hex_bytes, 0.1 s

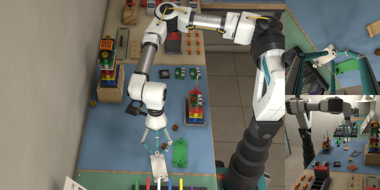R 32 1228 765, 2 98 -19, 89 7 46, 30, tips 0 -22 199, 18 11 199, -18 11 199. Base. Camera 1283, -2 76 65, 100 2 0

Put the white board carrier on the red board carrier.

80E80384B800800800D37800800800800800800800800800800800800
